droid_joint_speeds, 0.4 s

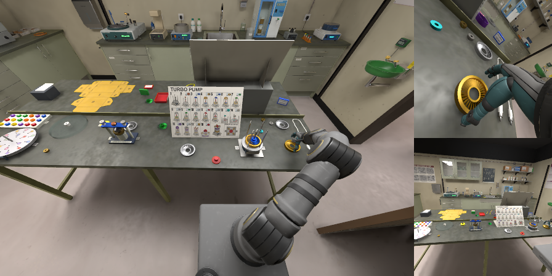R joints 49 52 8 75 31 22 -55, 525 -361 33, 2 0 -100, 96 -28 2, 81, tips 13 -18 99, 18 96 100, 4 97 101. Torso joints 570. Base. Head 0 50. Camera 17 158 688, 64 0 -77, 0 -100 0

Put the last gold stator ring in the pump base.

[0.03, 0.06, 0.04, -0.01, 0.01, -0.05, -0.04, 0.00, 0.000, 0.000, 0.000, 0.000, 0.000, 0.000, 0.000, 0.000, 0.000, 0.000, 0.000, 0.000, 0.000, 0.00, 0.00]
